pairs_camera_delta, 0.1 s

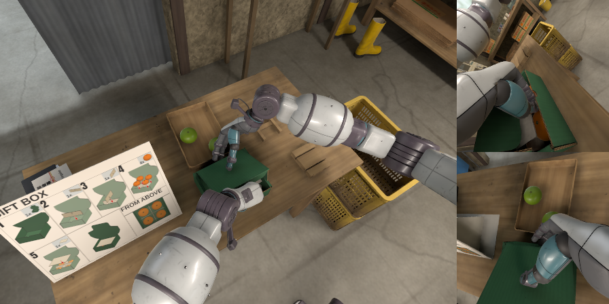R -17 28 912, -30 95 11, -41 -23 89, 85, tips 22 5 154, 30 111 155, 6 110 155. L 41 152 885, -20 17 96, -88 40 -25, 0, tips 21 -49 153, 25 -65 155, 9 -55 79. Base. Camera 910, 5 -49 -87

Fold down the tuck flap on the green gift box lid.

R: position x=+0 y=+1 z=+0 rotation rx=+0.1 ry=+0.0 rz=+0.0 grip=-1 thumb thumb_x=-1 thumb_y=+0 thumb_z=-1 index index_x=+0 index_y=-1 index_z=-1 middle middle_x=+0 middle_y=+0 middle_z=+0 | L: position x=+1 y=-2 z=+1 rotation rx=+0.5 ry=+0.2 rz=-1.3 thumb thumb_x=+3 thumb_y=-22 thumb_z=-8 index index_x=+4 index_y=+22 index_z=-9 middle middle_x=+0 middle_y=+0 middle_z=-1 | base forward=+0 left=+0 turn_left=+0.0
